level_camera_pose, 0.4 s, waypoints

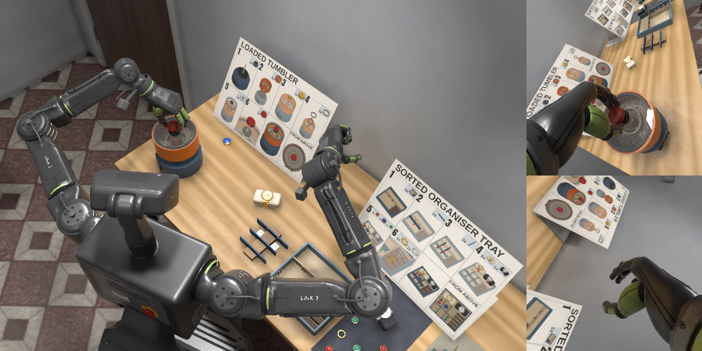R 218 1165 906, 77 55 34, -40 0 91, 46, tips 15 16 124, 24 77 125, 6 77 126, -10 40 66, -21 39 60. L -290 1333 1130, 4 100 0, -97 4 22, 31, tips 14 -24 124, 23 -70 125, 6 -71 126, -10 -41 57, -22 -41 51. Base. Camera 1522, -1 82 58, 100 1 0
R554791477577555534460500591046t500500500i500500500m500500500r500500500l500500500 L428833533504600500403504522031t500500500i500500500m500500500r500500500l500500500 B500500500

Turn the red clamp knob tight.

R554791476576555534460500592045t501500501i500501500 L428833533503600503412504453037t502502500i500498500m500498500r500501500l501501501
